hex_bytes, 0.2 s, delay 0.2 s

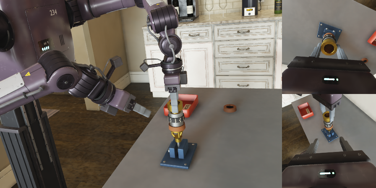R -55 336 745, 56 67 49, 66 0 -75, 72. L 66 385 851, 0 100 0, 15 0 99, 49. Base. Camera 582, -5 36 93, 99 13 0

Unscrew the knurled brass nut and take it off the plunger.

7FF7FD7FC800800800587801801819800800800733800800800
